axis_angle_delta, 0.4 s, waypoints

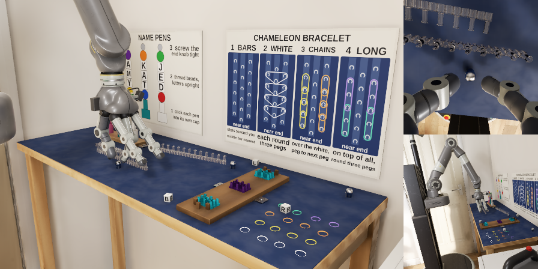R 449 2 42, 0 -1 -100, -3 -100 1, 25, tips 0 -26 175, 30 123 158, 0 23 178, -30 123 158. Base. Camera -156 -706 336, 78 57 -26, 59 -81 0

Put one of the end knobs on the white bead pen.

position: 0.0 0.0 -0.2; rotation: 0.02 -0.10 -0.99 0.7; gripper: 2.6; thumb: 0.0 -0.1 0.0; index: 0.0 0.2 -0.2; middle: 0.0 0.0 0.0; ring: 0.0 0.1 -0.1
base: 0.0 0.0 -0.1
